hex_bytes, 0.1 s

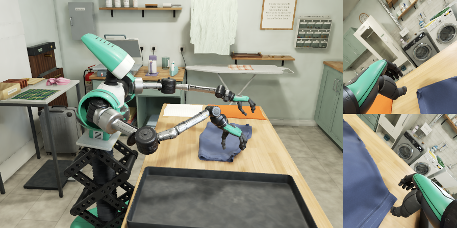R 297 654 1233, 4 100 -1, 100 -3 5, 65, tips 15 7 124, 21 87 125, 4 87 125, -12 88 122, -27 88 110. L 481 636 1649, 47 88 -4, -88 47 9, 31, tips 15 -24 124, 21 -70 126, 4 -70 125, -13 -70 122, -27 -72 109. Base. Camera 879, 0 37 93, 100 0 0

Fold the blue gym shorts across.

7EB8007FA8008017CD38D80080080080080080080080080080080080080080080086784B7AF7DA82888372D80083F8008007C08008007C08008007C08008067D3807800800800
